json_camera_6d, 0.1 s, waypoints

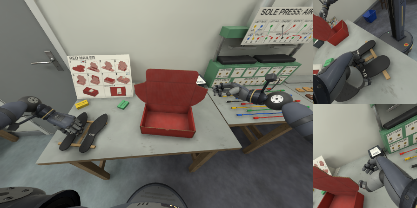R 318 -67 556, -88 13 46, 26 -67 69, 32, tips 15 24 124, 21 70 126, 4 70 126, -13 71 122, -27 73 109. L -460 164 573, -1 75 66, -99 -7 7, 43, tips 16 -18 124, 21 -76 125, 4 -78 125, -13 -80 122, -27 -77 109. Base. Head 6 46. Camera 545, 0 -70 -72
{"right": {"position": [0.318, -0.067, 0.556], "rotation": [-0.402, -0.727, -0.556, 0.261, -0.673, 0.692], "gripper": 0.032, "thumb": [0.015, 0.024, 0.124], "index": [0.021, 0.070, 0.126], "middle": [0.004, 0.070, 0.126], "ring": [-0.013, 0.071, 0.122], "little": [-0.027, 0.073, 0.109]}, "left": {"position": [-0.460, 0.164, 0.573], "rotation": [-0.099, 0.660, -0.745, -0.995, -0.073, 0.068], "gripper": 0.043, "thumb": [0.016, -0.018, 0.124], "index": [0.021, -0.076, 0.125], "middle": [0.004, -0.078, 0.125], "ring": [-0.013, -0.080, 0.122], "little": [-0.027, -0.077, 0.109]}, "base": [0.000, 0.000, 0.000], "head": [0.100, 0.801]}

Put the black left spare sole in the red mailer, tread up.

{"right": {"position": [0.317, -0.068, 0.556], "rotation": [-0.402, -0.727, -0.556, 0.261, -0.673, 0.692], "gripper": 0.032, "thumb": [0.015, 0.023, 0.124], "index": [0.021, 0.070, 0.126], "middle": [0.004, 0.070, 0.125], "ring": [-0.013, 0.071, 0.122], "little": [-0.027, 0.073, 0.109]}, "left": {"position": [-0.460, 0.164, 0.573], "rotation": [-0.099, 0.660, -0.745, -0.995, -0.072, 0.068], "gripper": 0.026, "thumb": [0.017, -0.046, 0.117], "index": [0.020, -0.059, 0.122], "middle": [0.004, -0.066, 0.123], "ring": [-0.013, -0.075, 0.121], "little": [-0.027, -0.072, 0.110]}, "base": [0.000, 0.000, -0.001], "head": [0.097, 0.802]}
